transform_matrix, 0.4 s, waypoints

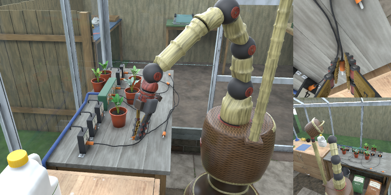R 514 377 65, 21 18 -96, -82 56 -7, 13. Base. Camera 343 1241 691, 13 -88 -45, -99 -15 0
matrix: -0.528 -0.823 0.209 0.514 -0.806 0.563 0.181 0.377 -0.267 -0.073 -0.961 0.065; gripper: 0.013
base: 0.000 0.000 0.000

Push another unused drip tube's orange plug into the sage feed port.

matrix: -0.827 -0.507 0.243 0.577 -0.485 0.862 0.149 0.339 -0.285 0.005 -0.959 0.063; gripper: 0.000
